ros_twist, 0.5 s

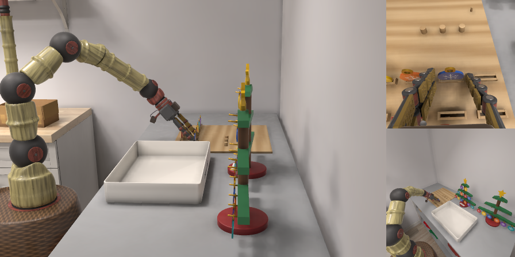R 664 243 881, 62 -18 -76, -28 -96 0, 56. Base. Camera 351 -1554 1410, 17 95 -26, 98 -18 -3

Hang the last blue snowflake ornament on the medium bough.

twist: {linear: {x: 0.001, y: 0.001, z: 0.000}, angular: {x: 0.00, y: 0.00, z: 0.00}}
gripper: {position: 0.044}
cmd_vel: {linear: {x: 0.000, y: 0.000}, angular: {z: 0.000}}
